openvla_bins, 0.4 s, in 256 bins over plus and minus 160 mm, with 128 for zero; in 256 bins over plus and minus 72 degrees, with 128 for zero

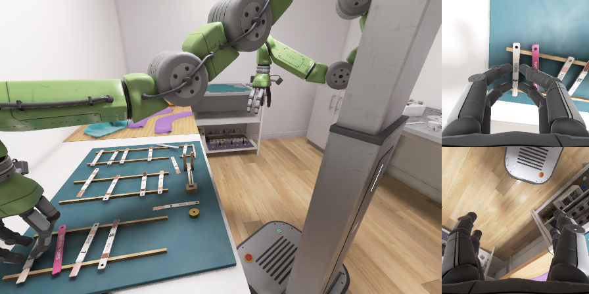R 179 -186 924, -2 90 44, -55 35 -76, 126, tips 18 -74 147, 18 74 147, -18 74 147, -18 -74 147. L -352 181 366, -2 90 44, 93 -15 34, 9, tips 18 13 147, 18 -13 147, -18 -13 146, -18 13 146. Base. Camera 370, 2 -90 -44

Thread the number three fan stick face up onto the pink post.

128 128 128 128 128 128 255 128 128 128 128 128 128 128 128 128 128 128 128 128 133 130 128 128 128 20 128 128 128 128 128 128 128 128 128 128 128 128 128 128 128
